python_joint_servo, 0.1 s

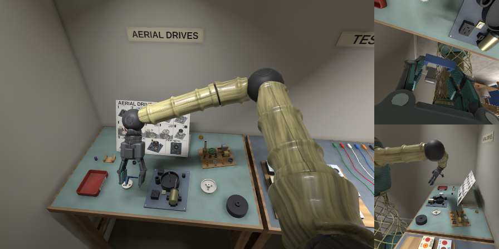R joints 95 39 70 106 -54 -71 -93, 598 -44 1012, -49 31 -81, -54 -84 0, 61. Torso joints 774. Base. Head -28 39. Camera 126 -40 1633, 69 -36 -63, -46 -89 0
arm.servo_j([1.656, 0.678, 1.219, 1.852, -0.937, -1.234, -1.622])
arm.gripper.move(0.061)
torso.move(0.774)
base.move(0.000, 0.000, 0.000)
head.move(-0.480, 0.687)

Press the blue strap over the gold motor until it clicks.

arm.servo_j([1.729, 0.701, 1.133, 2.000, -1.221, -1.153, -1.448])
arm.gripper.move(0.050)
torso.move(0.777)
